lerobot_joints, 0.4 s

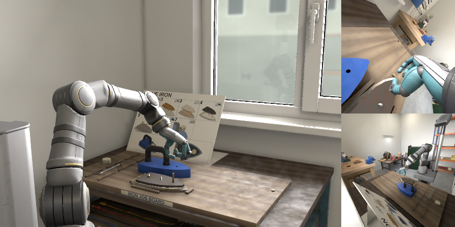R joints -35 27 -44 87 -19 71 90, 505 -91 104, -1 1 -100, 2 -100 -1, 10, tips 14 24 90, 15 55 91, 5 37 62. Torso joints 422. Base. Camera -578 -574 498, 89 42 -19, 42 -91 -1
{"j1.pos": -34.9, "j2.pos": 26.6, "j3.pos": -43.8, "j4.pos": 86.7, "j5.pos": -19.3, "j6.pos": 70.6, "j7.pos": 89.7, "grip.pos": 12, "thumb_x.pos": 14.0, "thumb_y.pos": 23.6, "thumb_z.pos": 90.3, "index_x.pos": 14.7, "index_y.pos": 55.4, "index_z.pos": 91.1, "middle_x.pos": 5.0, "middle_y.pos": 36.6, "middle_z.pos": 62.0, "t1.pos": 422.2, "forward.pos": 0.0, "left.pos": 0.0, "turn_left.pos": 0.0}

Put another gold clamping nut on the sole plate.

{"j1.pos": -12.1, "j2.pos": 19.6, "j3.pos": -35.3, "j4.pos": 93.0, "j5.pos": -11.8, "j6.pos": 39.6, "j7.pos": 39.9, "grip.pos": 12, "thumb_x.pos": 14.2, "thumb_y.pos": 24.2, "thumb_z.pos": 91.0, "index_x.pos": 14.7, "index_y.pos": 55.4, "index_z.pos": 91.0, "middle_x.pos": 5.0, "middle_y.pos": 36.8, "middle_z.pos": 61.9, "t1.pos": 422.1, "forward.pos": -0.1, "left.pos": -0.1, "turn_left.pos": 0.0}
